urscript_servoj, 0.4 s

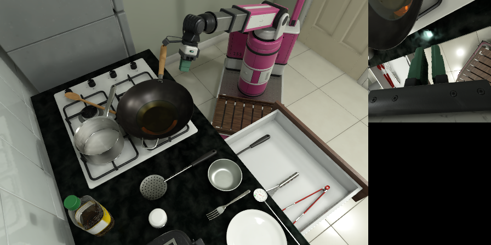R joints 31 112 92 107 8 -82 34, 620 -377 1036, 49 -14 -86, -80 -47 -38, 10. Camera 1390 -156 1774, -54 -17 -82, -24 97 -4
servoj([0.5361, 1.9498, 0.092, 0.107, 0.1335, -1.4283, 0.5975])
rq_move(228)

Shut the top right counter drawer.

servoj([0.3392, 1.9239, 0.065, 0.079, -0.2148, -1.4395, 0.7208])
rq_move(255)
